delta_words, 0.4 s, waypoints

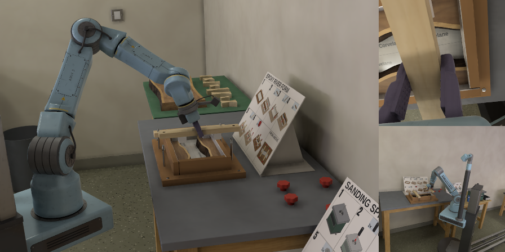R 11 546 1608, 35 93 6, 17 0 -99, 31. Base. Camera 693, -1 31 95, 100 5 0

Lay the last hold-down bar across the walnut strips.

R left 8 down 26 away 23 tipaway 0 close 31 B500500500
